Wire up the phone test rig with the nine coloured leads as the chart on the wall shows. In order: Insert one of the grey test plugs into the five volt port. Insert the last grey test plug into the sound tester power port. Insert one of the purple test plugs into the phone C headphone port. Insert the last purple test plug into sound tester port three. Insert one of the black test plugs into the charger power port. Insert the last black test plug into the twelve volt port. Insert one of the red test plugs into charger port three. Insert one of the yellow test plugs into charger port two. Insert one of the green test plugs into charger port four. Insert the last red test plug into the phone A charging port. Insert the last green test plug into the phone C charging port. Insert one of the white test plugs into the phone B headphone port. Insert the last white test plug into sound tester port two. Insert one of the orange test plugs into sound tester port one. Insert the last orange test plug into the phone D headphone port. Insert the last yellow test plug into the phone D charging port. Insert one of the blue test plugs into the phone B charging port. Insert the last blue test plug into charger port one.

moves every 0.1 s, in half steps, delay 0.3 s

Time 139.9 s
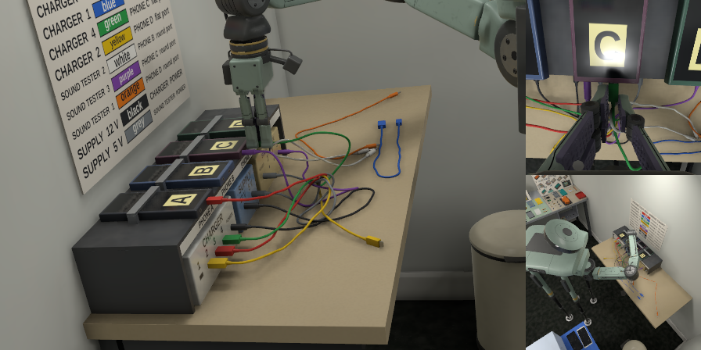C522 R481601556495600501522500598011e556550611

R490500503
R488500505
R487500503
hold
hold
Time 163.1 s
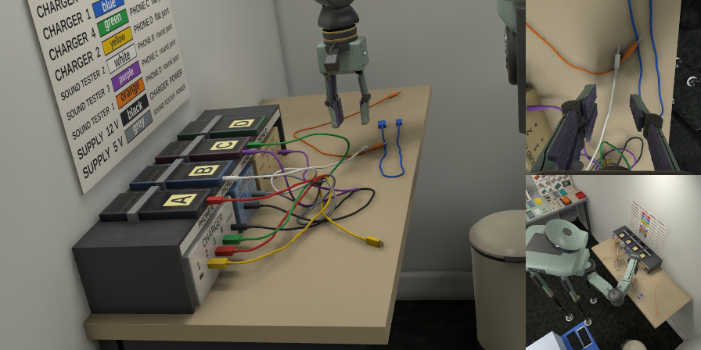C522 R525613597500600500590500457043e614551620

hold
R500498500501500502500
hold
hold
R498506501496498501474
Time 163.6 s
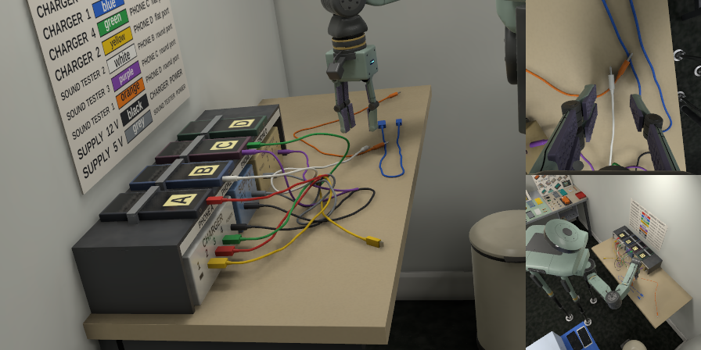C522 R528617601500600500585500447043e616552619

R500512503491498505500
R501520504485496510500
R501526504481494511500
R500534503481494511500
R500536503482494510500
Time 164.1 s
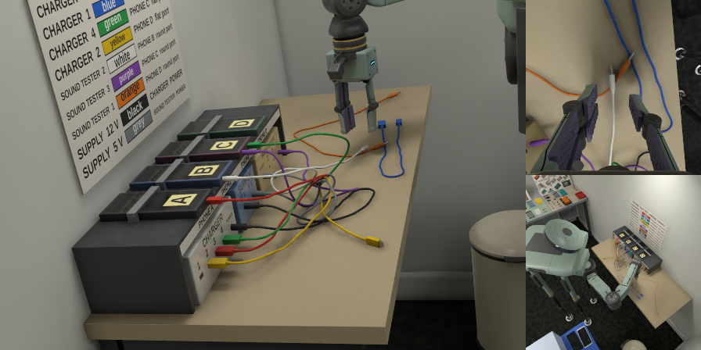C522 R528619601496600494586500449030e619556620

R500534500488496507500e517532499
R499526498e506518500
R497518497498500501500e498510501
R497512497
hold
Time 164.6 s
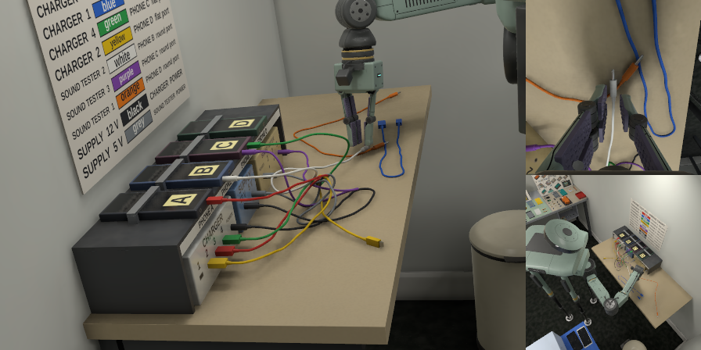C522 R528627602490598481588500452017e624567620

hold
hold
hold
R500502500500500500484
hold
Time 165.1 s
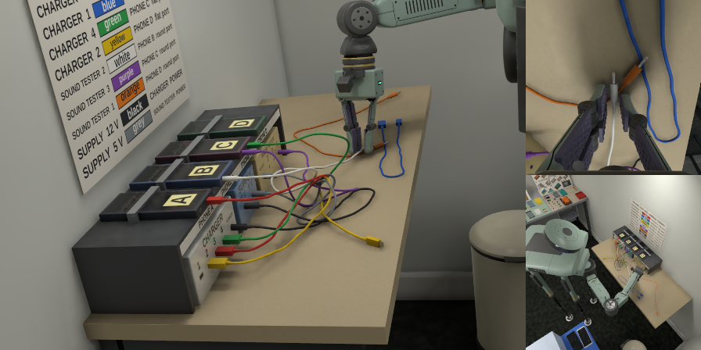C522 R528629601490598481588500452017e624568620

R500502500
hold
hold
hold
hold
hold
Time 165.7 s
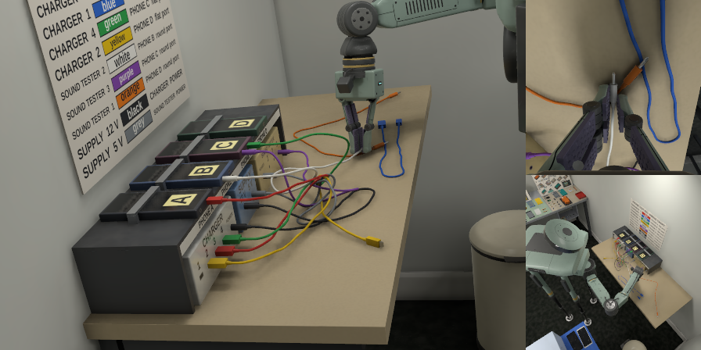C522 R528629601490598481588500452008e624568620

hold
hold
R501492502
R501480504500498500500
R502464506500492500500
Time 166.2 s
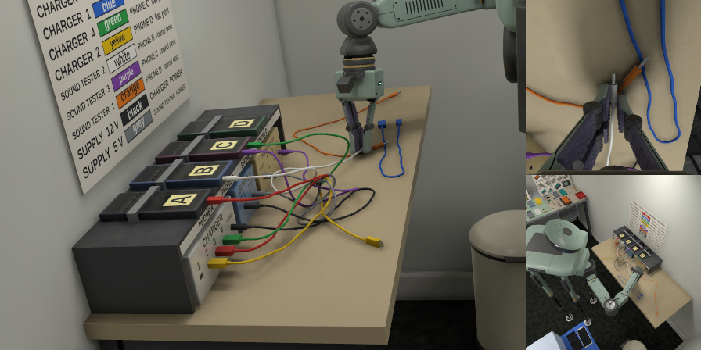C522 R528629601490598481588500452008e624568620

R502454506502482499500
R496454501503464497500
R488460495506448498500e460474508
R474470485509434498500
R464484478510424499500
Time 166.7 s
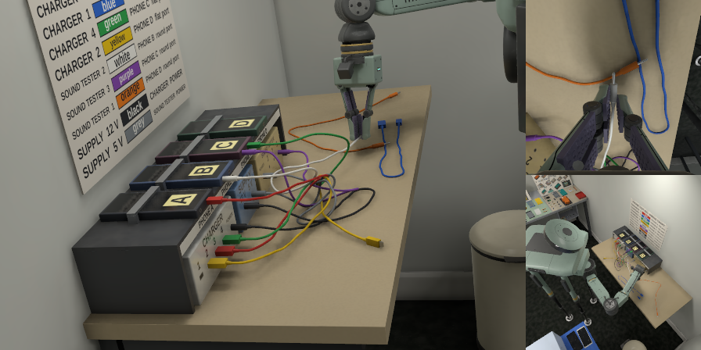C522 R527619602494598481595500469008e623565620

R455494475510420499500
R453500472508420501500
R451500470510422502500e424498506
R450500469509420505500e432496503
R450498472508420506500e438498500
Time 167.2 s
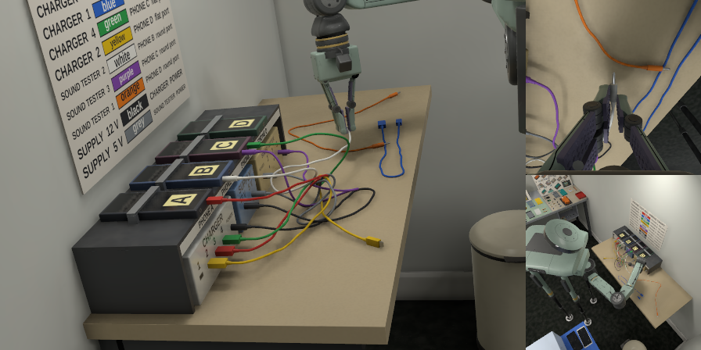C522 R519616597504599488596500530008e604563624

R451498473506422508500e441504498
R451498473505426509500e448506497
R454500476505432509500
R459508482502448506500
R464518491501464504500
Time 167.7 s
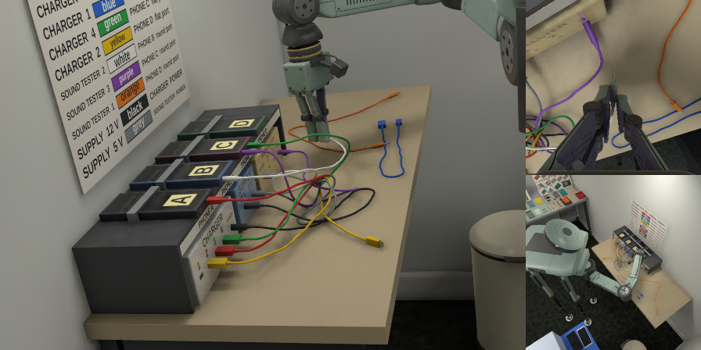C522 R506616589503600498553500585008e587563623

R470526499501480504500
R478528502
R486524502
R491516502500500500500
hold
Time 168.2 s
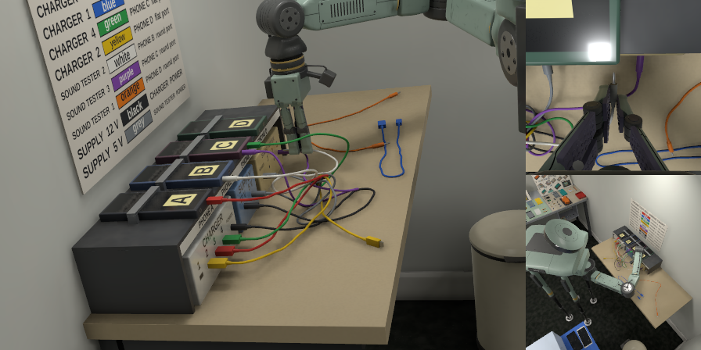C522 R497620587500600500526500596008e580567623

R498502501
hold
R500500500
hold
R499498498
R497498500500498500500
R497498500
R497498500500496500500
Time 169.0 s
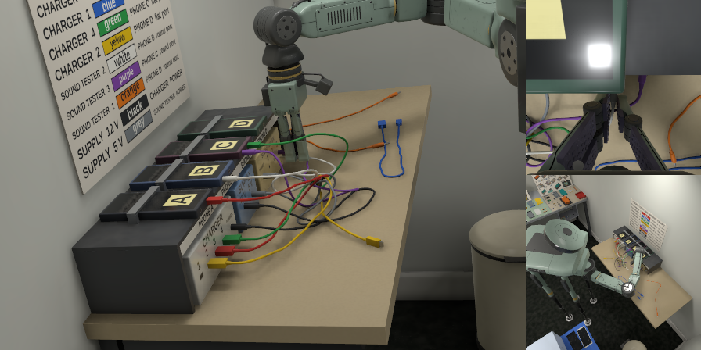C522 R496622587500600500526500596008e579568623

R494498500
R490500501
R488500502
R491500502
R494500502
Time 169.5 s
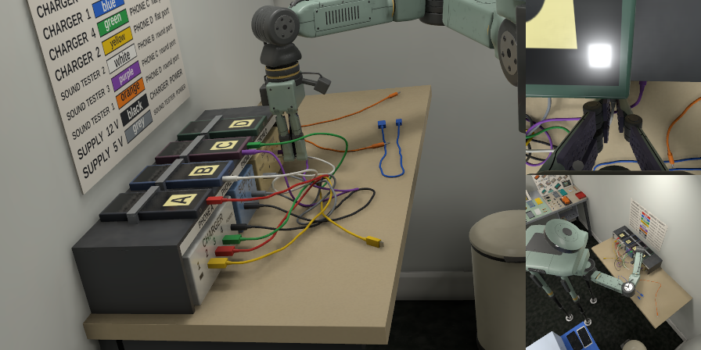C522 R494622587500600500524500597008e578568622

hold
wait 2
R496500501
R490500503
R485500504
R480500507
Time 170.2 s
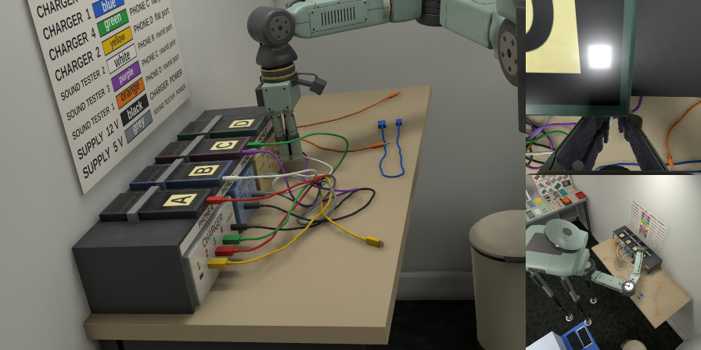C522 R493622588500600500524500597008e576568622

R475502508e489492496
R471502509
R472498508
hold
R480496507
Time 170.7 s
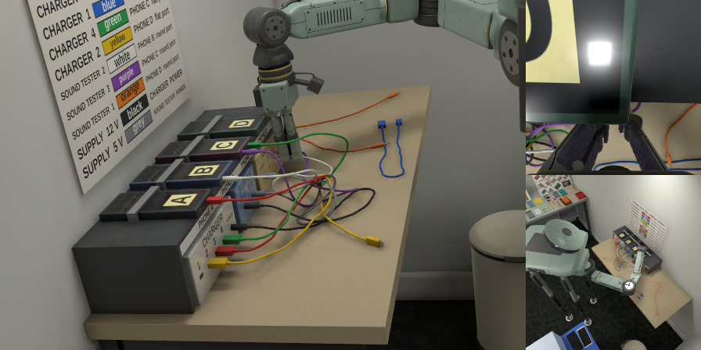C522 R492622588503600499524500597008e574567621

hold
R481496505
R494498502
R506500498
R509500498
R504504499
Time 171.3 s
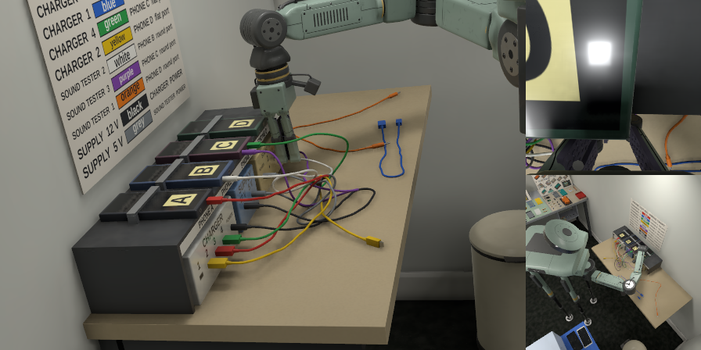C522 R491622588503600499524500597008e574567622

R500506500
R498508501
R496504501
R494502502
R493500501
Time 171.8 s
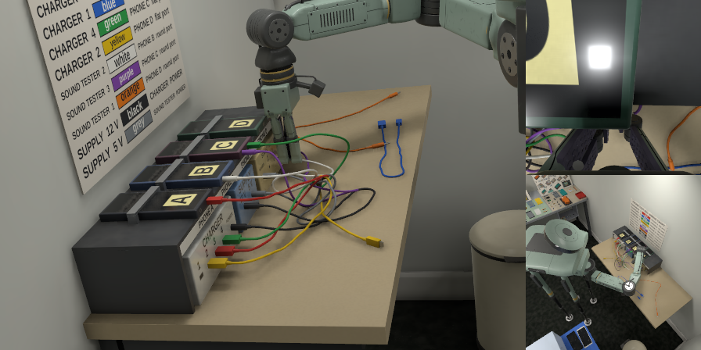C522 R492624588500600500524500597008e576568622

R491500502
hold
hold
hold
R494500502
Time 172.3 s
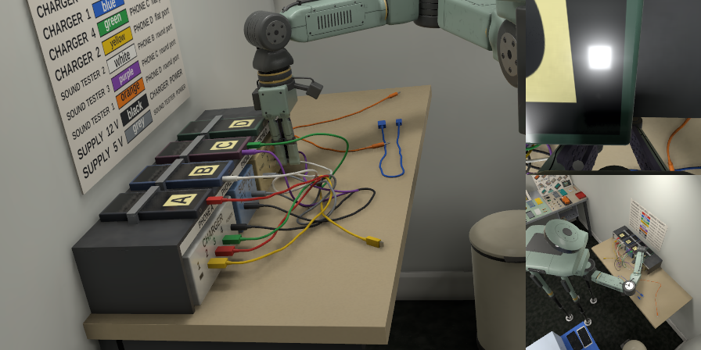C522 R491624588500600500524500597008e575569622

R490500503
R485500504
R484500506
R481502505
R481502505
R481502505
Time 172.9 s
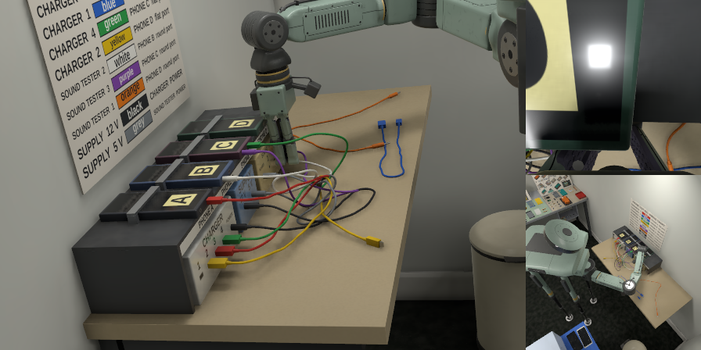C522 R490623588501600499524500597008e573569621

hold
hold
R491500502
R498500501502502506510
R500500500501500504508
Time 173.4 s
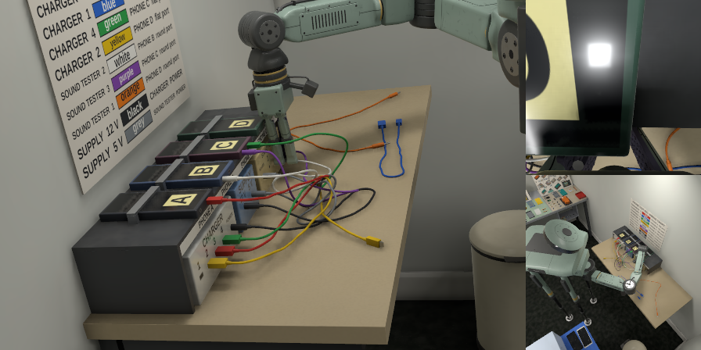C522 R490623589502600499524500597008e572569621

hold
hold
R503500500
R509500498
R515498496
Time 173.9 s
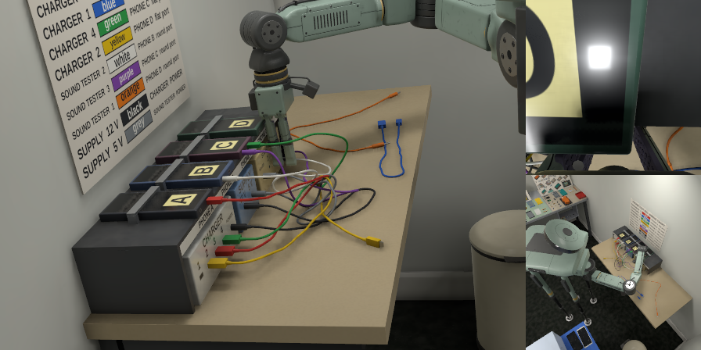C522 R490623588500600500524500597016e573569622

hold
R504500499
hold
R500500500500500500484
R500500500
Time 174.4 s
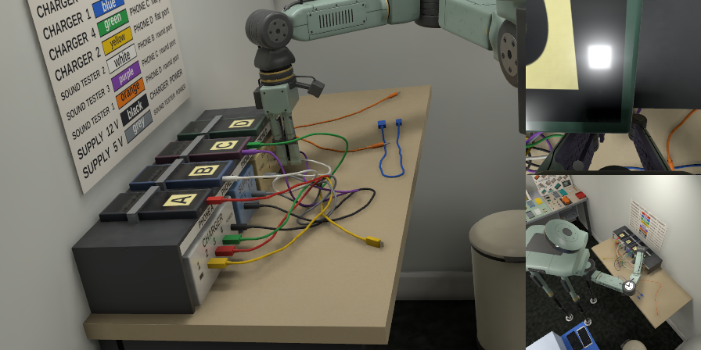C522 R492623588500600500524500597016e576569622

hold
hold
hold
hold
hold
hold
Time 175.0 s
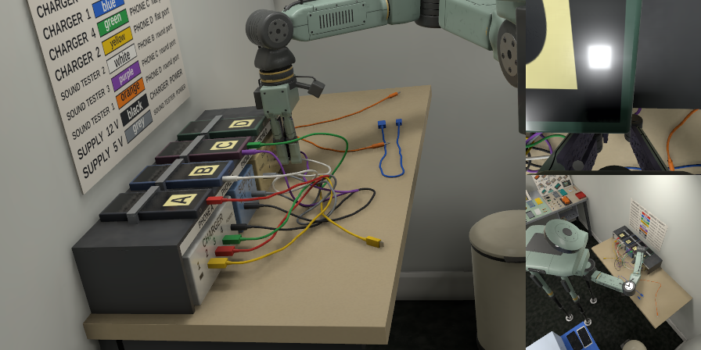C522 R492623588500600500524500597008e576569622

R497500500
R493500501
R488500502
R485500504
R481500505
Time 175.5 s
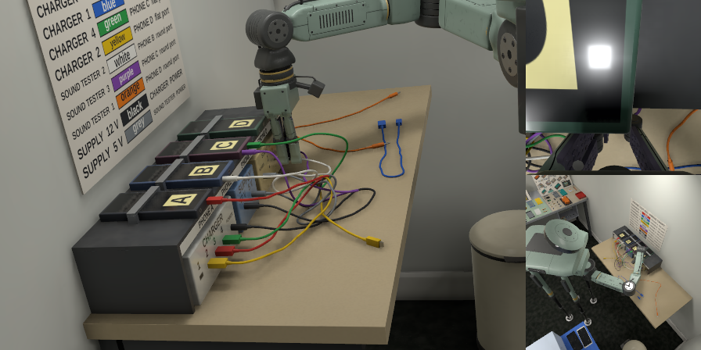C522 R492623588500600500524500597008e575569622

R480502507e489490496
R480502507e489492496
R484502506
hold
hold
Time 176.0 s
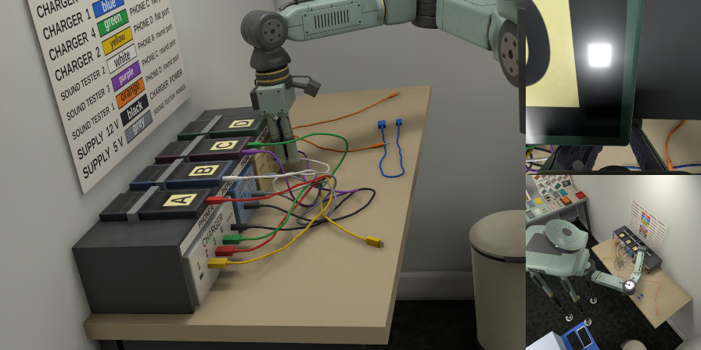C522 R490623588501600499524500597008e573568621

R494500502
R500500500501502504510
R500500500501502504508
hold
hold
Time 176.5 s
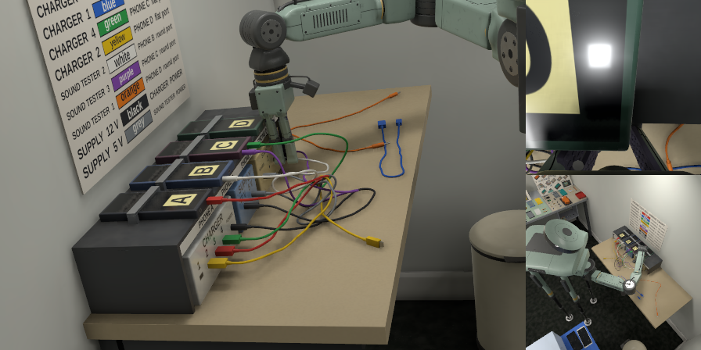C522 R490623588501600500525500597009e574568622

R501498502
R503492500
R504486499500498500526
R506478498500490500500
R510472499500480500500
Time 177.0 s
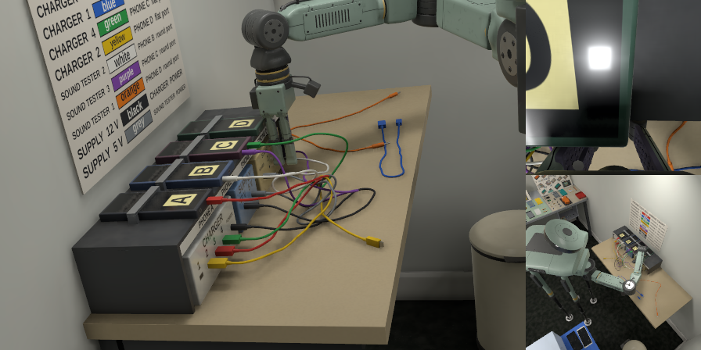C522 R490622589500600500525500597016e574568622

R517472501500462500500
R524478503502446499500
R529486507500434500500e525500505
R533496511499426498500e532506507
R534500516499422498500e535510507
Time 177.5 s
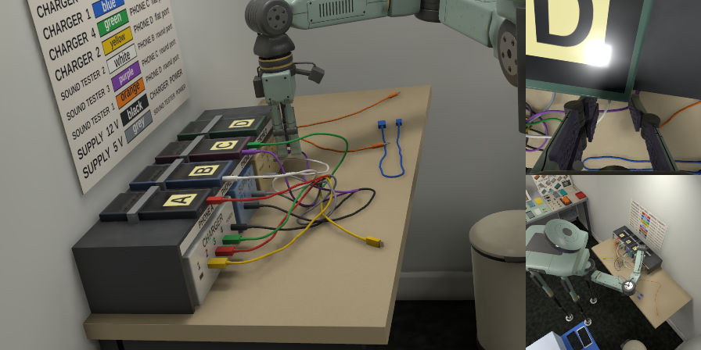C522 R494616589500600500500500600042e577566622

R533500517500420500500e534510506
R531500518500422500500
R533500517500422500500
R534500519502420499500e537498503
R534500516502422499500e540474501
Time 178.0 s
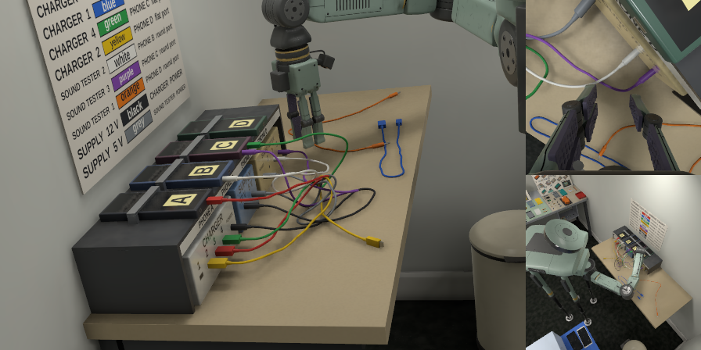C522 R503615593500600500431500573042e586568624

R536500514499422498500e543482501
R534500516499422498500e541504502
R534500516500420500500e535516502
R534500516500420500500e534518500
R534500516500422500500e541486496
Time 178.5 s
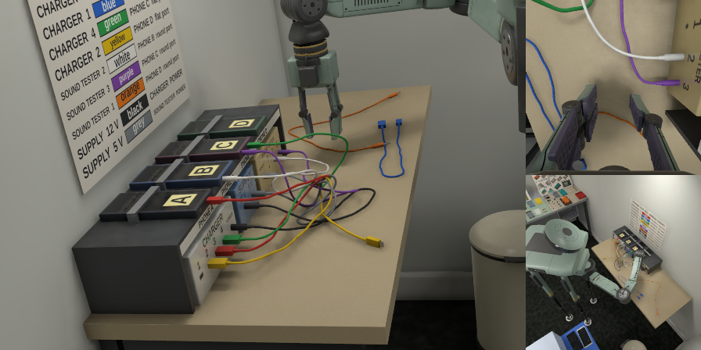C522 R512615597500600500401500511042e596567624

R534500516500422500500e543480495
R536500514502420499500e540488495
R534500513499422498500e534514497
R534500516499420498500e537520498
R534500516500422500500e542498494
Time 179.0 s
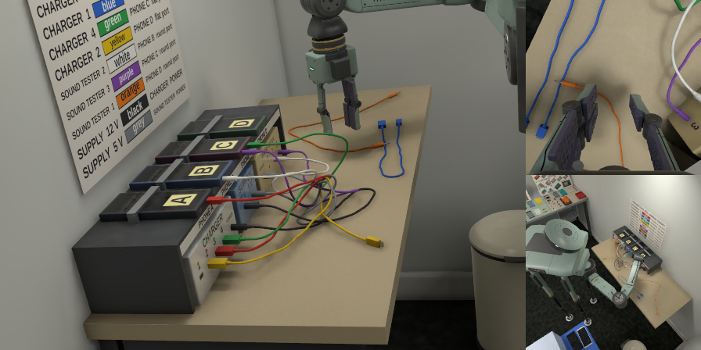C522 R520615601500600500414500450042e607567624

R536502514500422500500e543478490
R534500516500422500500e539488491
R529502512500430500500e529510494
R525504511500440500500e522518495
R516504507500456500500e515510496
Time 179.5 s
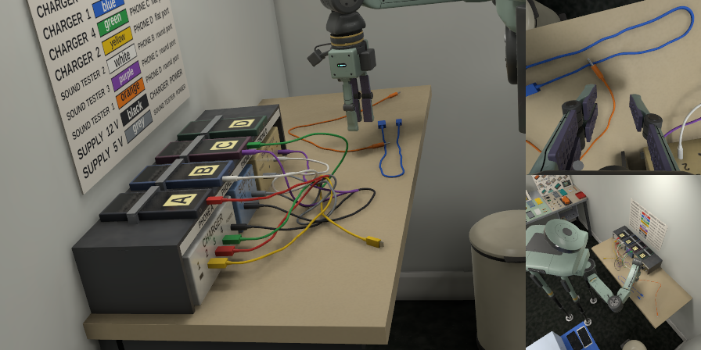C522 R529616605500600500467500406042e617567622

R508502504502472499500e504508499
R503502500502486499500e500502500
R500502500
hold
hold
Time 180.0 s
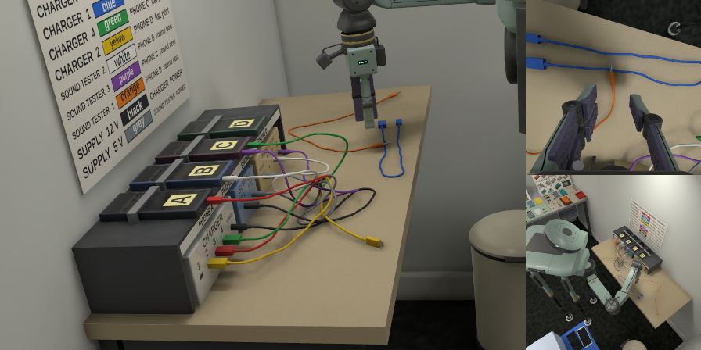C522 R533616606500600501502501400042e621570621

R500506500499500498480
R501514502
R501528502
R501536502
R501542502
R501542502501502502500
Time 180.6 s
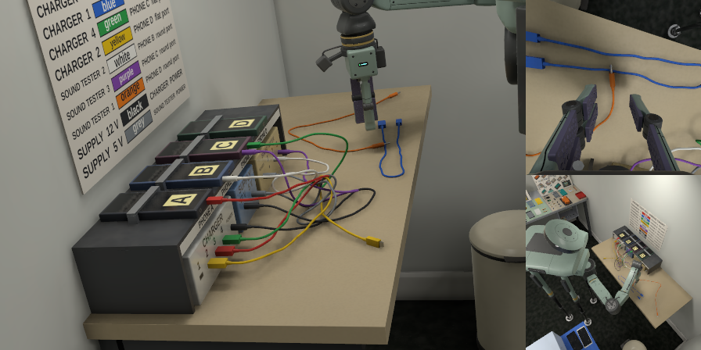C522 R533618606501600500502500400042e621571621

R500536500
R500526500
R500518500
R498510501e502498499
R500504500
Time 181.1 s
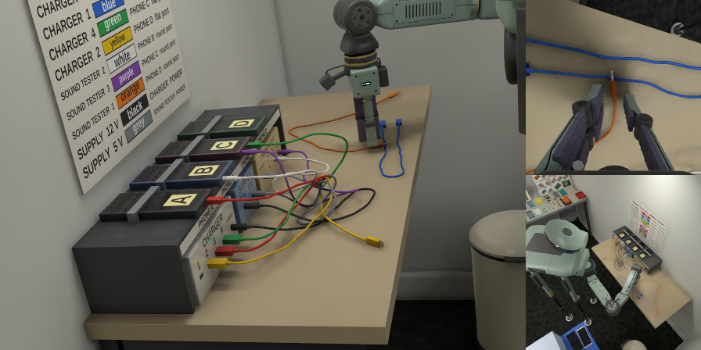C522 R533629606500600500501500400022e622577621

R500502500500500500490
R500502500500500500478
hold
hold
hold
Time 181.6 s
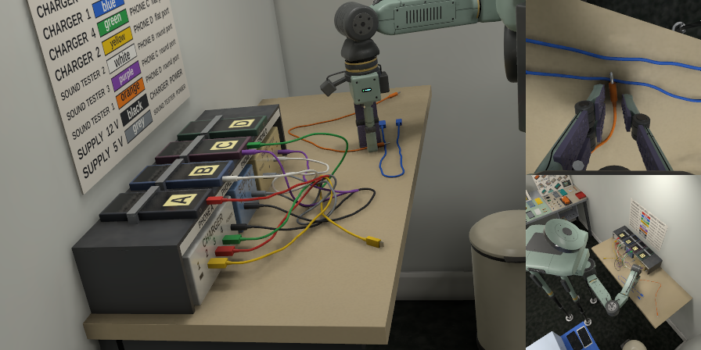C522 R533630606500600500501500400017e622577621

hold
hold
hold
hold
R500492500
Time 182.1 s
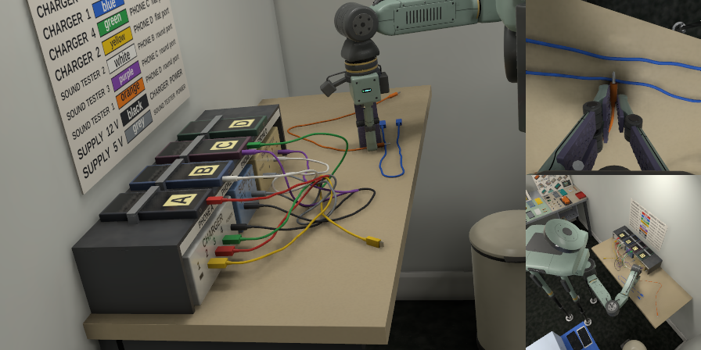C522 R533630607500600500501500400008e622577621

R500480500
R500464500500508500500
R499452498500518500500
R495448494500534500500
R488452489499548498500e484462503
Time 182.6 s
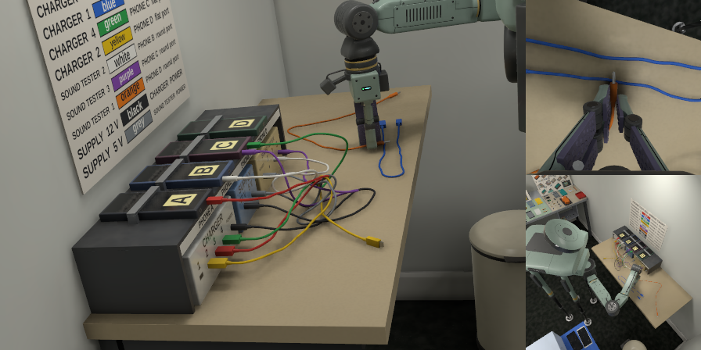C522 R533626607500600500499500400008e622575621

R476466481499562498500e471464506
R466478471500574500500e461466507
R458488465501578502500e454470507
R455492462500578500500e448474507
R456484464498578501500e447468503
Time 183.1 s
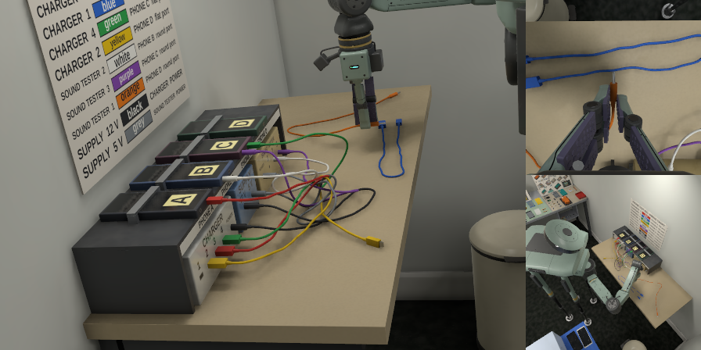C522 R528616603500600500454500411008e616566622

R459476467500578500500e453462500
R464466470501578502500e461458497
R466458471501580502500e461456494
R470454473498578501500e464450488
R470452473498578501500e467446486
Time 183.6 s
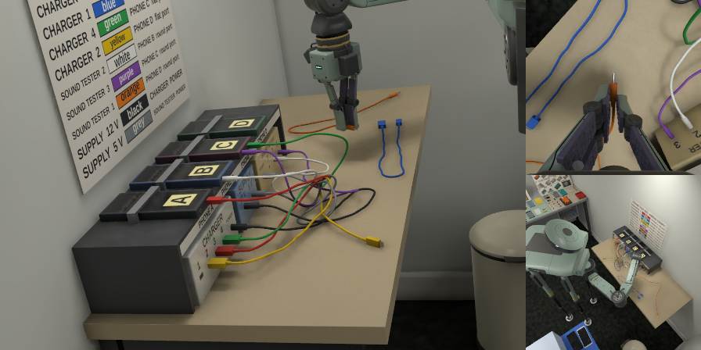C522 R518612595501600500411501455008e603557623

R468452472500580500500e465444483
R466456471500580500500e462452482
R464464470500578500500e455480490
R460474468500578500500e454486492
R459490467500578500500e446502495
